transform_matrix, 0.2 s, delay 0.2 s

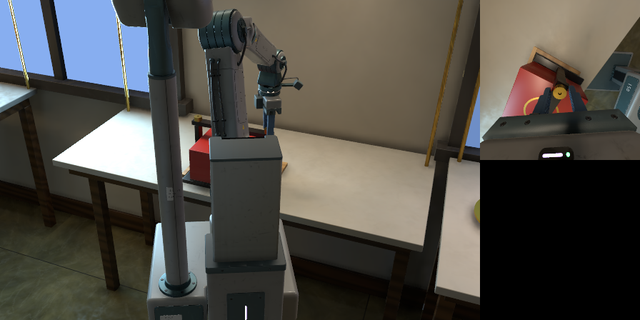R 463 -122 200, 1 0 -100, -99 -14 -1, 35. Base. Camera -1002 67 939, 86 -6 -50, -7 -100 0
matrix: 0.142 -0.990 0.008 0.463 -0.990 -0.142 0.002 -0.122 -0.001 -0.009 -1.000 0.200; gripper: 0.035
base: 0.000 0.000 0.000

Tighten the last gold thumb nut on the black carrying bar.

matrix: -0.156 -0.988 0.006 0.464 -0.988 0.156 0.001 -0.122 -0.002 -0.006 -1.000 0.200; gripper: 0.014
